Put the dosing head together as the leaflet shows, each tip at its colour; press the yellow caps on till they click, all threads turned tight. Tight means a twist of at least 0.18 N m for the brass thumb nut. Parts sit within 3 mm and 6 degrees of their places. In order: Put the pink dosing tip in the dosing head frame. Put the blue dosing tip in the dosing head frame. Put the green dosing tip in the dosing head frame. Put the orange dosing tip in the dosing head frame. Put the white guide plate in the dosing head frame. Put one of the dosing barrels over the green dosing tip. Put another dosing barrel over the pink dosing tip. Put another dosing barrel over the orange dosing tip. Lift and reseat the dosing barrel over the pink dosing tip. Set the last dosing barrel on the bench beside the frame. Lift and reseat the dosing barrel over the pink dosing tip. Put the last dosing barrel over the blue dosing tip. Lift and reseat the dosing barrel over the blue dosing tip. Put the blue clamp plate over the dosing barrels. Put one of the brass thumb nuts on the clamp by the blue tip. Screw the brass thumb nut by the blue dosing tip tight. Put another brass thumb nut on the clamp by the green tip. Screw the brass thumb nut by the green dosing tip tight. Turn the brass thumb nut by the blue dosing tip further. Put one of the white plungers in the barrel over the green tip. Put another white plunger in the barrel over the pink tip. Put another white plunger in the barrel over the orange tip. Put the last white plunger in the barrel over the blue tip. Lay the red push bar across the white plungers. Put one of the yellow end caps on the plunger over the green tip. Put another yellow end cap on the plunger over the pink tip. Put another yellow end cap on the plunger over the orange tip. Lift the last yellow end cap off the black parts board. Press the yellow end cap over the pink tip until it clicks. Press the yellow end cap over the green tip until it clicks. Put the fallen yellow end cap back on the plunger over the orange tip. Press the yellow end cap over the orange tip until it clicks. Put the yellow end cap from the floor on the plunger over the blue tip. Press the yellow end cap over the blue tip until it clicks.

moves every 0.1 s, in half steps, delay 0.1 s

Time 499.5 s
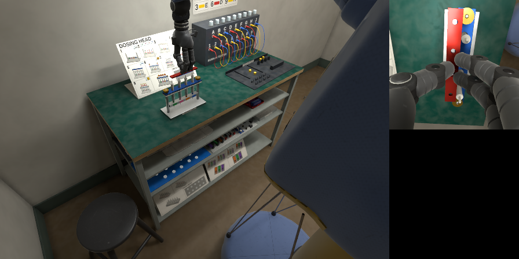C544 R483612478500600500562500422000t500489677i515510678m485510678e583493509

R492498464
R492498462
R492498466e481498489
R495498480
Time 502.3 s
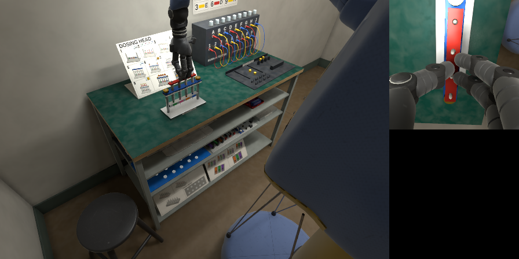C544 R481617470500600499562499421000t500489677i515510678m485510678e578495508

R500498496
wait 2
Rt500509496i500494497m500494497
Rt500502498i500500499m500500498
Rt500493499i500508499m500508499
Rt500489500i500510500m500511500
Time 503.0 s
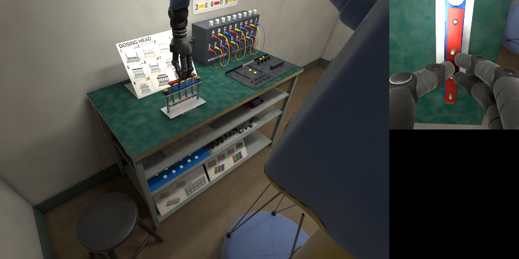C544 R481617470500600499562499421000t500489676i515511677m485511677e578495508

Rt500489501i500510501
hold
Rm500502500
Ri500501500
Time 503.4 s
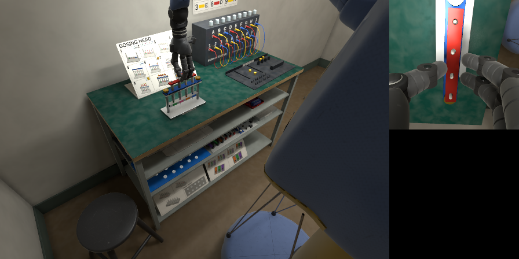C544 R481617470500600499562499421020t500478677i515520678m485521678e578495508

R500488498
R500472498
R514462509502502500500
R538466534502506498500
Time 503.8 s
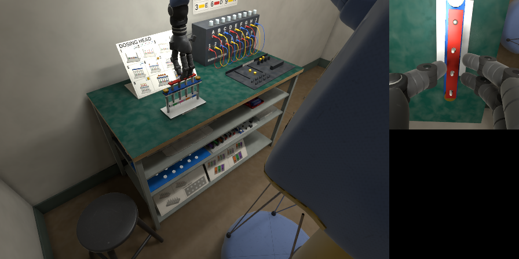C544 R483612471500600500561500421020t500478677i515521678m485521678e580493508

R561480555500508498500
R573498564498510500500e580504534
R574508566500510500500
R573510566502512500500
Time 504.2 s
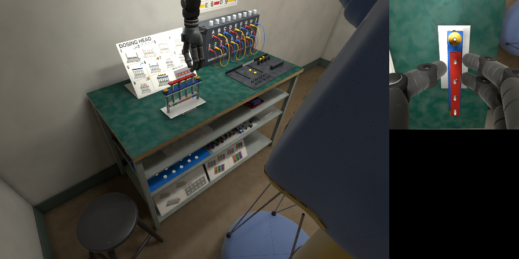C544 R498611485500600499555499417020t500478677i515521678m485521678e598492515

R573514564500512498500
R573516564500512498500e577518524
R571518566502514498500e577514520
R571516566502514500500e577522520
